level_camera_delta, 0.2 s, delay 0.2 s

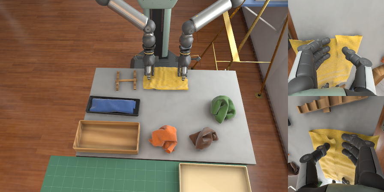R -6 1066 842, -1 93 -36, 5 36 93, 30, tips 0 -25 145, 23 22 146, 0 23 146, -23 23 146. L 207 1065 829, 0 92 -38, -5 -38 -92, 29, tips 0 24 145, 23 -23 146, 0 -23 146, -23 -22 146. Base. Camera 1870, -3 84 54, 100 4 0

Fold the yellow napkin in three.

R500501509500500500501t500500500i500502501m500501501r500502501 L501501508500500500502t500500500i500500500m500498501r500498501 B500500500
